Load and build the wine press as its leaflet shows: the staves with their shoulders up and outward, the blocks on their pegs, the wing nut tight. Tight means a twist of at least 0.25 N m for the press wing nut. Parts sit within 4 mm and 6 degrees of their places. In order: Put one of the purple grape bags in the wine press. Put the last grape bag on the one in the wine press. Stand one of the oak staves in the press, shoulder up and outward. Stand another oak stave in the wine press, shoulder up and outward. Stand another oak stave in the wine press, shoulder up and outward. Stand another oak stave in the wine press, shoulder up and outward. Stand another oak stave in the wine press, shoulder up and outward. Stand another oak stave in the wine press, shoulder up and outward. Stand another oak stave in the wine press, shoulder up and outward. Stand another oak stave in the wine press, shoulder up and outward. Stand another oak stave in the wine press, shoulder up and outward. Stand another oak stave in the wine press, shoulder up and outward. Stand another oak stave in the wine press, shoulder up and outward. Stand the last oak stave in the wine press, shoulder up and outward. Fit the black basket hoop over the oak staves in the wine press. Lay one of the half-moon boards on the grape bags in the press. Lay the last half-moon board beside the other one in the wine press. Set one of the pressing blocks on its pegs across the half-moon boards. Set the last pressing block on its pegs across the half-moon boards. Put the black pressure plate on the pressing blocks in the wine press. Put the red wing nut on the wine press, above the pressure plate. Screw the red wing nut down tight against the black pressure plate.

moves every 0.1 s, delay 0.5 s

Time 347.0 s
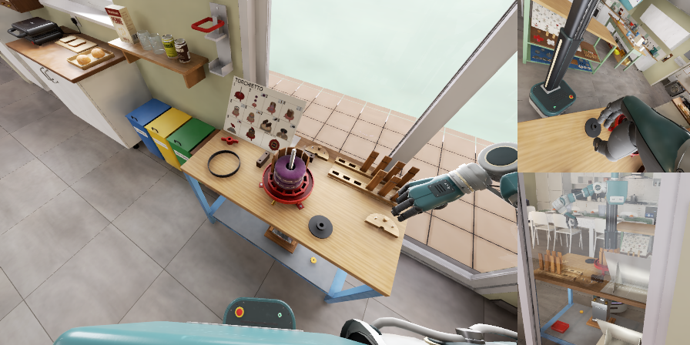C554 R600630306496600502402497481025t515527624i524567625m506567625r490540566l479539559e616581234

R499520499e500522500
R499520499e500522500
R499521499e500522500
R498522499e500523500
R498522499e500524500
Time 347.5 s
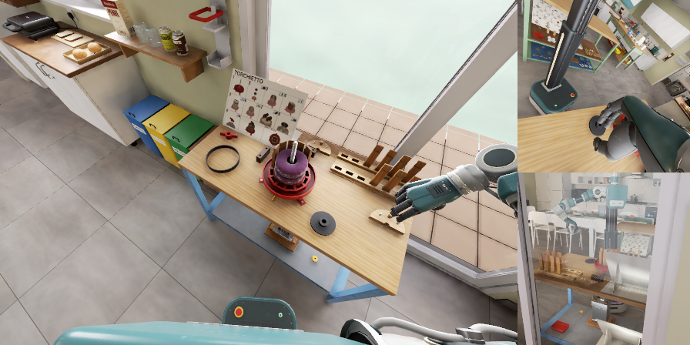C554 R600631307496600502402497481025t515527624i524567625m506567625r490540566l479539559e615582234

R499522499e500524500
R499522499e500524500
R499523499e500524500
R499524499e499525500
R499522499e499523500
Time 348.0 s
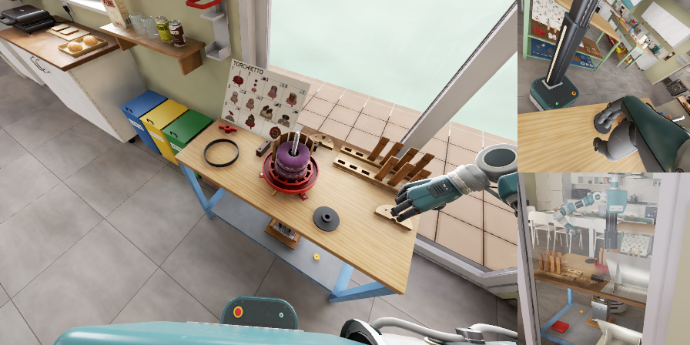C554 R600631307496600502402497481025t515527624i524567625m506567625r490540566l479539559e616581234

R499519499e500521500
R499520499e500522500
R499523499e500524500
R499523499e500524500
R499522499e500524500
